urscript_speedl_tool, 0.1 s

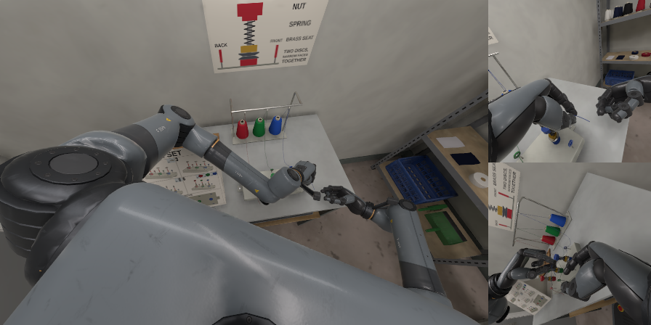R 317 627 188, -100 -7 -2, -5 49 87, 5, tips 17 31 123, 25 61 125, 6 44 75, -13 40 67. L 258 610 242, 40 91 -9, -47 12 -87, 0, tips 16 -42 123, 24 -51 124, 6 -44 69, -13 -41 62. Base. Head 22 62. Camera 742, 0 88 47, 100 0 0

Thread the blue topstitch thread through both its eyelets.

speedl(in_tool([-0.026, 0.021, 0.042, -0.26, 0.30, 0.59]), a=5) # right
rq_move(242) # right
set_thumb([0.000, 0.000, 0.000]) # right
set_index([0.000, 0.000, 0.000]) # right
set_middle([0.000, 0.000, 0.000]) # right
set_ring([0.000, 0.000, 0.000]) # right
speedl(in_tool([-0.007, -0.010, 0.005, -0.12, -0.56, 0.43]), a=5) # left
rq_move(254) # left
set_thumb([0.000, 0.000, 0.000]) # left
set_index([0.000, 0.000, 0.000]) # left
set_middle([0.000, 0.000, 0.000]) # left
set_ring([0.000, 0.000, 0.000]) # left
set_base([0.000, 0.000, 0.00])
set_head([0.00, 0.00])
